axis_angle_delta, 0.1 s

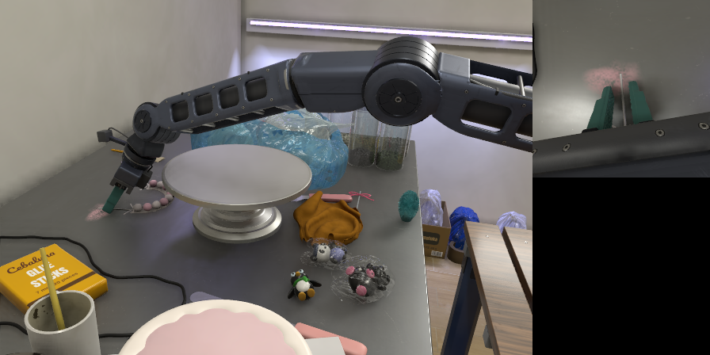R 187 1039 15, -16 50 -85, 95 31 0, 22. Camera -615 480 510, 88 22 -42, 26 -97 3

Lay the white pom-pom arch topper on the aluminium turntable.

position: 0.0 0.0 0.0; rotation: 0.67 0.74 0.03 0.5; gripper: 0.0
